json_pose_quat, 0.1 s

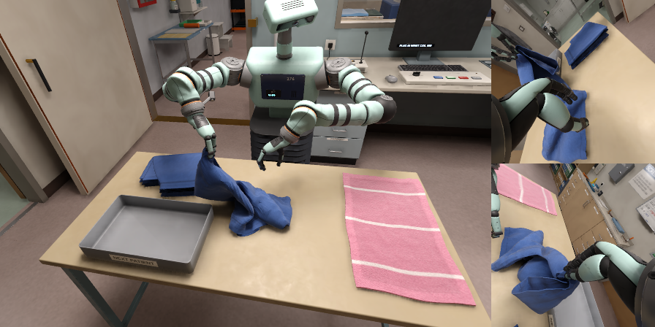R 671 -166 222, 0 0 -100, 77 64 0, 0, tips 11 37 105, 19 45 106, 3 52 104. L 554 1 102, 0 0 -100, -40 92 0, 40, tips 13 -15 104, 18 -67 106, 4 -68 105. Base. Camera 1270 76 653, -78 -18 -60, -19 98 -5
{"right": {"position": [0.671, -0.166, 0.222], "rotation": [0.001, -0.424, -0.905, 0.000], "gripper": 0.000, "thumb": [0.011, 0.037, 0.105], "index": [0.019, 0.045, 0.106], "middle": [0.003, 0.052, 0.104]}, "left": {"position": [0.554, 0.001, 0.102], "rotation": [0.000, 0.205, -0.979, 0.001], "gripper": 0.040, "thumb": [0.013, -0.015, 0.104], "index": [0.018, -0.067, 0.106], "middle": [0.004, -0.068, 0.105]}, "base": [0.000, 0.000, 0.000]}

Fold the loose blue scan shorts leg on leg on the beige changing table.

{"right": {"rotation": [0.001, -0.424, -0.905, 0.001], "thumb": [0.019, 0.079, 0.075], "index": [0.013, 0.011, 0.085], "middle": [0.004, 0.042, 0.099]}, "left": {"position": [0.565, 0.010, 0.100], "rotation": [-0.004, 0.258, -0.966, 0.005], "gripper": 0.044, "thumb": [0.013, -0.011, 0.104], "index": [0.018, -0.068, 0.106]}}
